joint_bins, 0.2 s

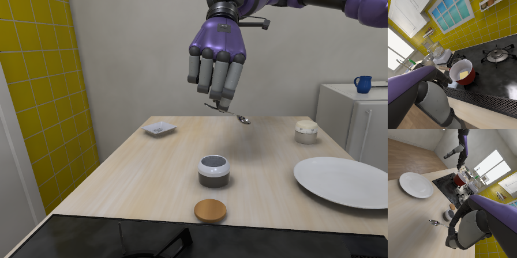R joints 36 108 -36 120 120 -42 -43, 575 -612 130, 16 -8 -98, 64 76 4, 0, tips 29 70 196, 32 92 199, 11 76 121, -18 72 108, -38 70 97. L joints 93 16 -75 103 54 -99 78, 760 -10 174, 0 0 -100, -100 0 0, 168, tips 26 19 216, 37 -182 218, 7 -183 219, -22 -184 213, -49 -181 180. Torso joints 409. Camera 1002 -155 301, -56 -76 -34, -80 60 -4

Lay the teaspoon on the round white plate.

118 120 145 138 116 120 158 0 128 128 128 128 128 128 128 128 128 128 128 128 128 128 128 128 128 128 128 128 128 128 255 128 128 128 128 128 128 128 128 128 128 128 128 128 128 128 128
